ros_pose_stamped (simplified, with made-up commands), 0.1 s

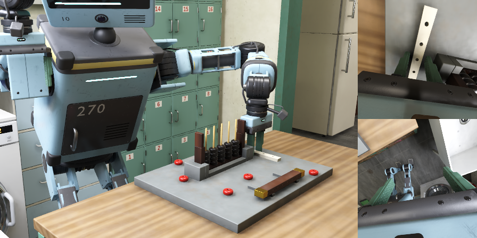R 314 -296 300, 0 0 -100, 0 -100 0, 110. L 435 370 36, 0 0 -100, 20 -98 0, 34. Base. Camera 1325 -510 476, -81 53 -26, 55 84 1
right_pose: {position: {x: 0.3143, y: -0.2964, z: 0.2999}, orientation: {x: 1.000, y: 0.000, z: 0.000, w: 0.000}}
right_gripper: {position: 0.1100}
left_pose: {position: {x: 0.4354, y: 0.3698, z: 0.0360}, orientation: {x: 0.995, y: 0.101, z: 0.002, w: 0.000}}
left_gripper: {position: 0.0342}
base: {forward: 0.0000, left: 0.0000, turn_left: 0.000}

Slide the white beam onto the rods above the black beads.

right_pose: {position: {x: 0.3144, y: -0.2964, z: 0.2999}, orientation: {x: 1.000, y: 0.000, z: 0.000, w: 0.000}}
left_pose: {position: {x: 0.4355, y: 0.3699, z: 0.0361}, orientation: {x: 0.995, y: 0.101, z: 0.002, w: 0.000}}
left_gripper: {position: 0.0122}
base: {forward: -0.0001, left: 0.0002, turn_left: 0.000}
